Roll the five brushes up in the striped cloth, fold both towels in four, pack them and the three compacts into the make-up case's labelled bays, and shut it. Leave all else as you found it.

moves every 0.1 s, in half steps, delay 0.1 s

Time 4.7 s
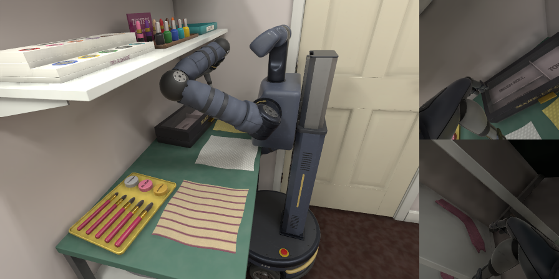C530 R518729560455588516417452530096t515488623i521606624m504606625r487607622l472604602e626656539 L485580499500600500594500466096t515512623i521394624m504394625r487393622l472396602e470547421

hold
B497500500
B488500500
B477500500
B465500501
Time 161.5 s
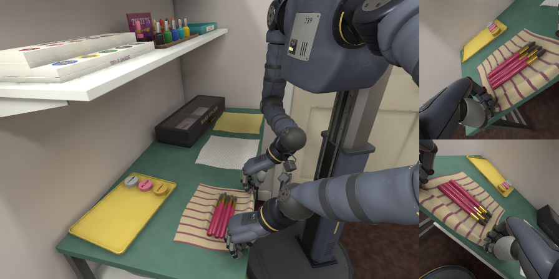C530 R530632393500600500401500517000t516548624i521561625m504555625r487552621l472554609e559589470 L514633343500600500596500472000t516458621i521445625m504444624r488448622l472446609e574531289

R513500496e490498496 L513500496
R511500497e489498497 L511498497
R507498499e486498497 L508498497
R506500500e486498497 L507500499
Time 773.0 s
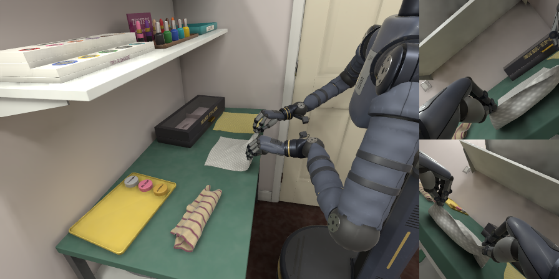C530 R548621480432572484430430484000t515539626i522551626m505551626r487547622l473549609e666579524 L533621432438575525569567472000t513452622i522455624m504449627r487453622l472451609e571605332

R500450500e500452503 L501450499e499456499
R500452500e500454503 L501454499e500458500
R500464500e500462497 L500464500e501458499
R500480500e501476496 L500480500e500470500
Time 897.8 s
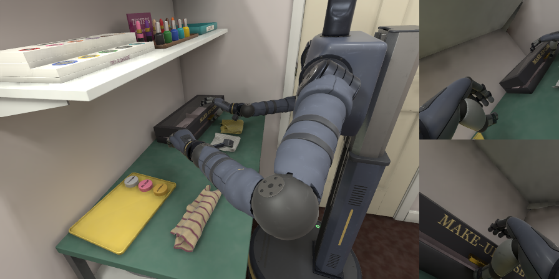C530 R489618533425557532447418523083t515498624i521595626m504596625r487596622l472597606e617609533 L468606424468577555539564434021t515471624i521436625m504435625r487435622l472434610e523564311

R500488500t500502501
R500488500
R499488501
R499488501t500502500
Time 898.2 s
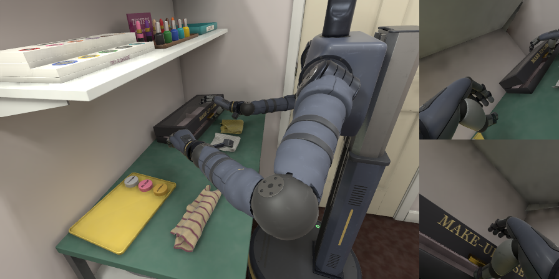C530 R489615533425557532447418523083t515497625i521595626m504596625r487596622l472597606e616608534 L468606424468577555539564434021t515471624i521436625m504435625r487435622l472434610e523564311

R497490500
Rt500502500
R500498500t500502500
hold
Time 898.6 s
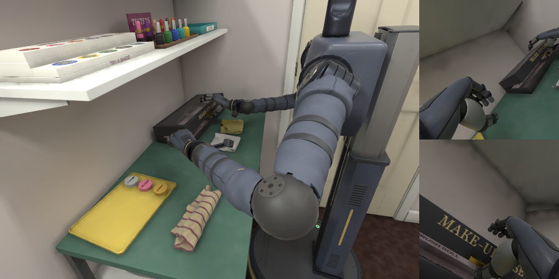C530 R489613534425557532447418523082t515499624i521595626m504596625r487596622l472597606e616607535 L468606424468577555539564434021t515471624i521436625m504435625r487435622l472434610e523564311

hold
R500498500t500499500i500492500m500492500r500492500l500493503
R500492500t500503500i500499500m500499500r500494500l500495502
R500488500t500512501i500496501m500498500r500496500
R500488500t501522501i500494501m500499500
R499488501t501527500i499489501m500495500
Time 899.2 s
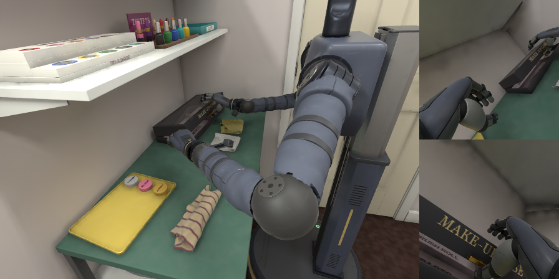C530 R489612534425557532447418523077t515500624i521592626m504593625r487590622l473591609e616607535 L468606424468577555539564434021t515471624i521436625m504435625r487435622l472434610e523564311

R499488501t501521499
R497488500t501520496i500489498m500491499r500493500l500495500
R497488500t499488499i501500498m500496500r500495500l499499500
R500488500t499485499l499500500
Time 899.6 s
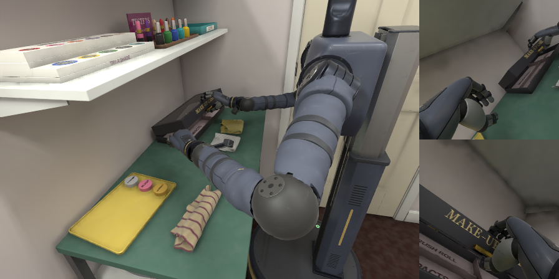C530 R488610534425557532447418523049t515521625i521585626m504586625r487587622l473587610e615606537 L468606424468577555539564434021t515471624i521436625m504435625r487435622l472434610e523564311

R500488500t499484499l499502499
R497488500t500490499i500501500
R494488503
R494488503
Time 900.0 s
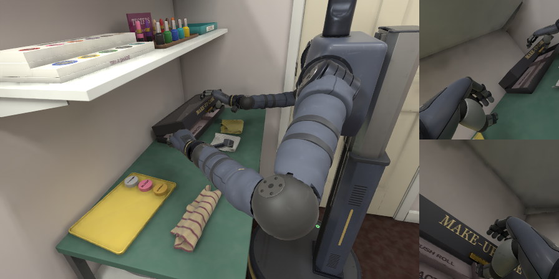C530 R488607534425557532447418523066t514503624i521584625m504585625r487585622l473584611e614605538 L469606424468577555539564434021t515471624i521436625m504435625r487435622l472434610e523564311

R496488501t501502500
R496490501t500504500
R496490501t500505500
R496488501t500505500
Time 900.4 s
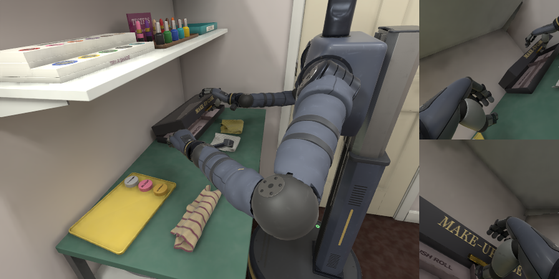C530 R487605534425557532447418523065t515504624i521584625m504585625r487585622l473583611e613605539 L469606424468577555539564434021t515471624i521436625m504435625r487435622l472434610e523564311

R494488503t500505501
R494490503t501505501
R496490501t501505501
R494490503t501505500
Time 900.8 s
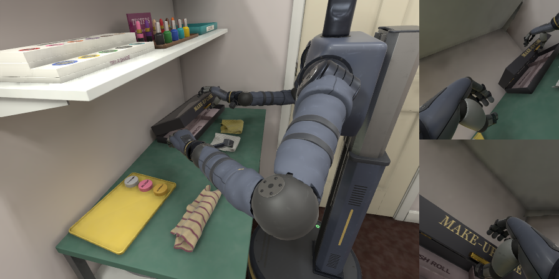C530 R486603535425558532447418523063t515506624i521584625m504585625r487585622l473583611e612604539 L469606424468577555539564434021t515471624i521436625m504435625r487435622l472434610e523564311

R494490503t501505500
R494490503
R494490503
R494490503t500503500
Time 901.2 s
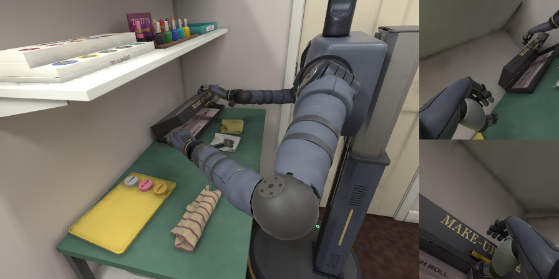C530 R485600535425558532447418523060t515510624i521584625m504585625r487585622l473583611e611604540 L469606424468577555539564434021t515471624i521436625m504435625r487435622l472434610e523564311

R494490503e490492510
R492490503
R493490504t500502500
R494490503
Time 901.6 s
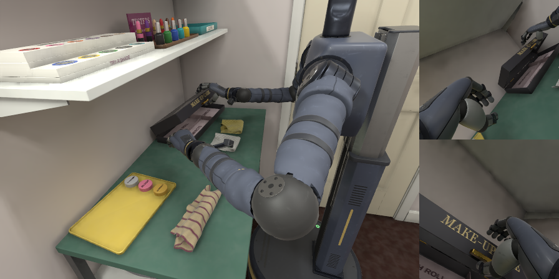C530 R484598536425557532447418523059t515510624i521584625m504585625r487585622l473583611e609602542 L469606424468577555539564434021t515471624i521436625m504435625r487435622l472434610e523564311

R494488503t500501500
R493490501
R493492501
R494492503t500500501
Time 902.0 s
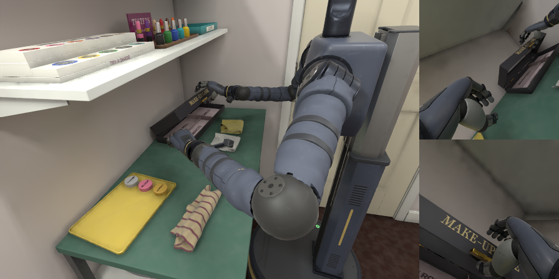C530 R483596536425558532447418523059t515510624i521584625m504585625r487585622l473584611e607601543 L469606424468577555539564434021t515471624i521436625m504435625r487435622l472434610e523564311

R494490503
R493490504
R493490504
R493492504
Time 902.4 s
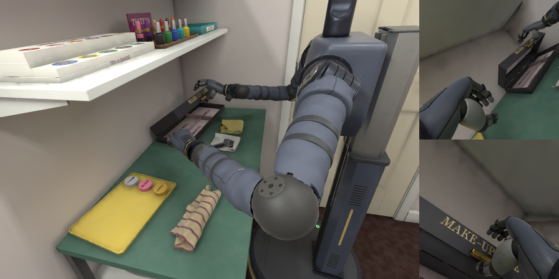C530 R482594537425558532447418523060t515509625i521584625m504585625r487585622l473584611e605601544 L469606424468577555539564434021t515471624i521436625m504435625r487435622l472434610e523564311

R492492503t500501499
R492492503
R493492504
R494490503
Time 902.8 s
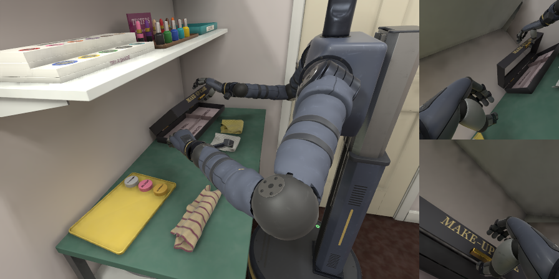C530 R480592537425558532447418523060t515509624i521584625m504585625r487585622l473584611e604600544 L469606424468577555539564434021t515471624i521436625m504435625r487435622l472434610e523564311

R494490503t500502500
R492490503
R492490503
R494492503
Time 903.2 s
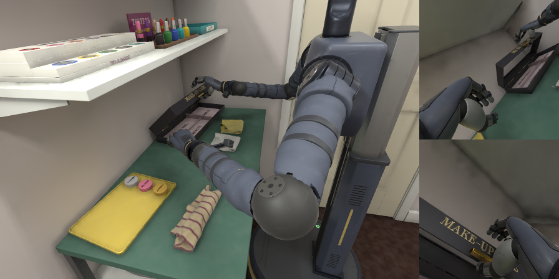C530 R479590538425557532447418523060t515509624i521584625m504585625r487585622l473584611e602599545 L469606424468577555539564434021t515471624i521436625m504435625r487435622l472434610e523564311

hold
hold
R500498500i500498500m500498500r500498500l499505498
R497498500t500501500i500489500m500490500r500490500l499497498
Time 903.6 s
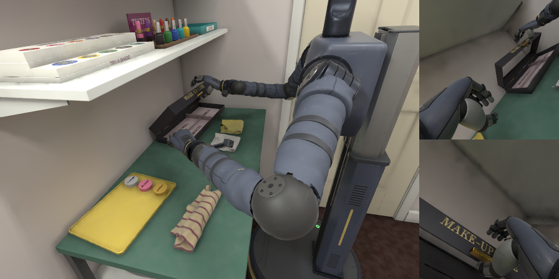C530 R478589538425557532447418523060t515510624i521584625m504585625r487585622l473584611e602599545 L468606424468577555539564434021t515471624i521436625m504435625r487435622l472434610e523564311

R494496503500500497500i500487500m500488500r500488500l500495499
R492496503499500496500i500488500m500488500r500488500
R492496503499500496500i500489500m500488500r500488500l500492499
R492498503499500496500t500506500i500501500m500501500r500496500
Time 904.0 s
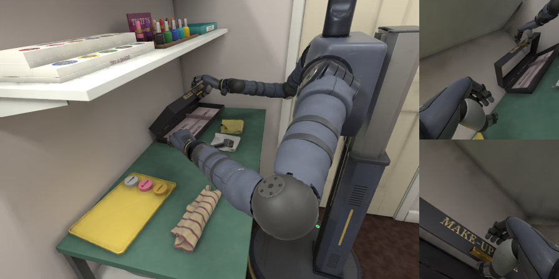C530 R477588539426559532445420524045t515510624i521570625m504570626r487571622l473578610e600598546 L469606424468577555539564434021t515471624i521436625m504435625r487435622l472434610e523564311

R493498504499500496500t501509500i500502500
R493498504499500496500t501512499i500500499m500501499r500501500l500497500
R493498504t500510499i499496499r500497500l500495500
R492498503499500496500t500509499i499495499m500495499r500496500l500495500
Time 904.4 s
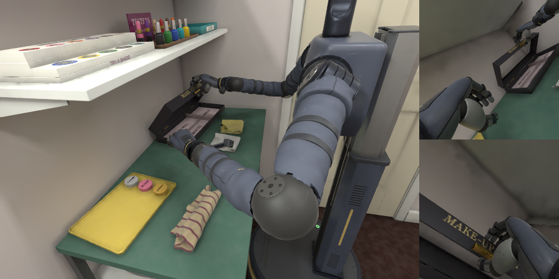C530 R475588540428562531443421524035t516520624i521569624m504571625r487569622l473571609e598597547 L468606424468577555539564434021t515471624i521436625m504435625r487435622l472434610e523564311

R492496503t500507500i500496500m500496500r500495500l500495500
R492494503497500497500t500507499i500496500m500496500l500496500
R492498503497500497500t500508499i500495500m500496500r500496500l500496500
R492496503499500496500t501509498i500494499m500495499r500496500l500496500
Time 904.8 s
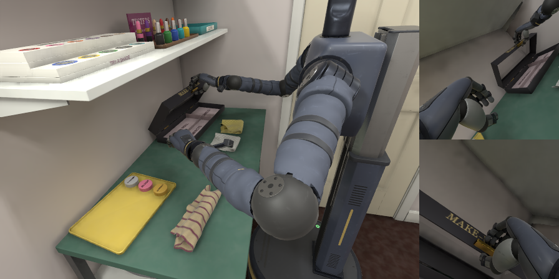C530 R474588540429564530441423526024t515526623i521564624m504566625r487564622l472566609e596596547 L468606424468577555539564434021t515471624i521436625m504435625r487435622l472434610e523564311

R493494504t501509498i500494499m500495499r500496500l500496500
R492494506500500497500t501508498i500494499m500495499r500496500l500496500
R490494504499500496500t500506499r500497500l500497500
R490494504i500496499m500497500r500497500l500497500
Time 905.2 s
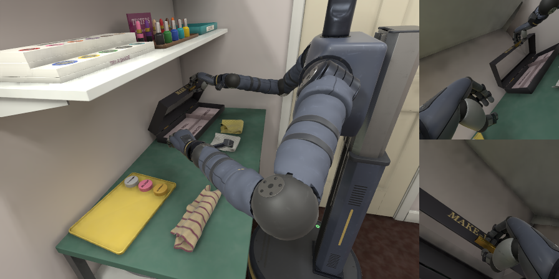C530 R472586541431566530439425526009t516535622i521558624m504560624r487559622l472561609e593594548 L469606424468577555539564434021t515471624i521436625m504435625r487435622l472434610e523564311

R493498501499500499500t500506499i500495499m500497500r500497500
Rr500497499l500497500
Rt500502500i500497500m500498500
R499502501t500500501i500498500m500499501r500497499l500498500
Rt500497501i500499500m500500501r500498499
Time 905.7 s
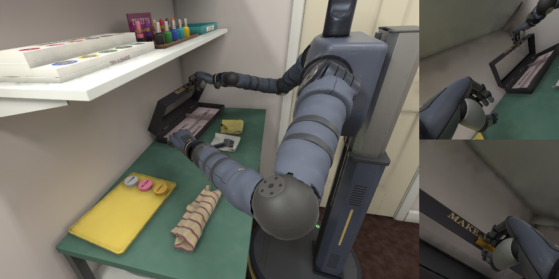C530 R471586541432567529439426527009t516534623i521557624m504558624r487558622l472557609e592594549 L469606424468577555539564434021t515471624i521436625m504435625r487435622l472434610e523564311

R494500503500500497500t500497501i500500501m500501501
R490498504499500496500t500497500
R487498507497500494500t500497500i500501500
R487498507496500493500t500498501
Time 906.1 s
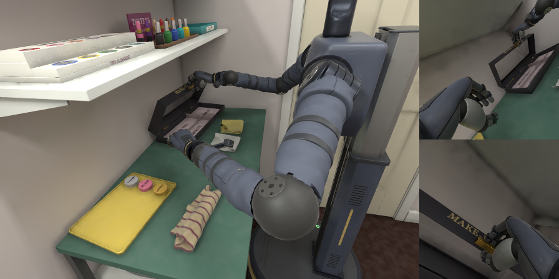C530 R470585542433568529437427527012t515531623i521557625m504558625r487557622l472556609e591593549 L469606424468577555539564434021t515471624i521436625m504435625r487435622l472434610e523564311

R489498506497500492500t500500501i500499500m500499500l500498500e484484507
R486498506e484484507
R486498506497500494500i500499500m500500501
R489500506497500494500t500501500
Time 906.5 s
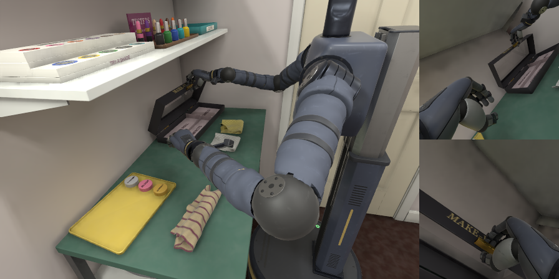C530 R468584543436572528434430528013t515529624i521557625m504557624r487557621l472555609e588590550 L469606424468577555539564434021t515471624i521436625m504435625r487435622l472434610e523564311

R489500506497500494500
R486500506497500494500
R486500506497500494500
R486500506497500494500
